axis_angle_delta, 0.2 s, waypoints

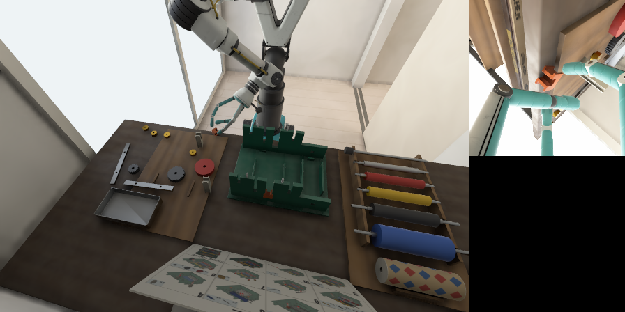R 487 -180 15, 62 -53 -57, 44 -37 82, 51, tips 0 37 173, 25 15 200, -25 15 199. Base. Camera 1109 58 644, -61 -17 -77, -22 97 -4

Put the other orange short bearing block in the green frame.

position: 0.3 -0.2 -0.8; rotation: 0.66 -0.48 -0.58 0.6; gripper: 5.1; thumb: 0.0 0.0 0.0; index: 0.0 0.0 0.0; middle: 0.0 0.0 0.0
base: -0.1 0.1 0.0
